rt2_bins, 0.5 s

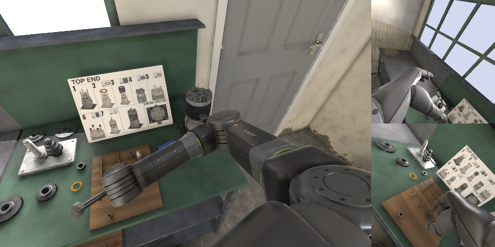R 384 -5 908, 0 0 -100, 100 6 0, 15, tips 15 26 124, 15 68 125, 6 43 74, -10 40 66, -22 39 59. L 281 353 1431, 71 -55 -43, -62 -78 -3, 96, tips 15 12 123, 21 -106 124, 4 -106 125, -13 -107 122, -28 -104 102. Base. Head -34 45. Camera 58 -43 1473, 58 -39 -71, -55 -83 0

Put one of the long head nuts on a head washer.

0 114 174 99 127 127 164 216 128 128 128 128 128 128 128 128 128 128 128 128 128 128 128 128 128 128 128 128 128 0 128 128 128 128 128 128 128 128 128 128 128 128 128 128 128 128 128 128 128 128
